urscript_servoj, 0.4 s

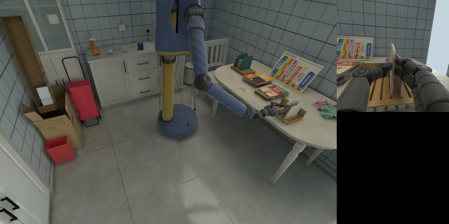R joints 3 59 -32 75 26 31 157, 815 -659 883, 94 33 8, 33 -94 -2, 0, tips 0 -11 175, 15 11 178, -15 11 178. Torso joints 817. Base. Camera -89 -1807 1754, -2 77 -64, 100 3 1
servoj([0.0604, 1.0341, -0.5584, 1.3013, 0.4476, 0.5469, 2.7390])
rq_move(255)
set_thumb([0.000, -0.011, 0.175])
set_index([0.015, 0.011, 0.178])
set_middle([-0.015, 0.011, 0.178])
set_torso([0.817])
set_base([0.000, 0.000, 0.0000])

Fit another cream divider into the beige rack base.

servoj([0.0637, 1.0312, -0.5565, 1.2945, 0.4437, 0.5462, 2.7382])
set_thumb([0.000, 0.007, 0.167])
set_index([0.015, -0.008, 0.169])
set_middle([-0.015, -0.007, 0.170])
set_base([0.000, 0.000, 0.0002])
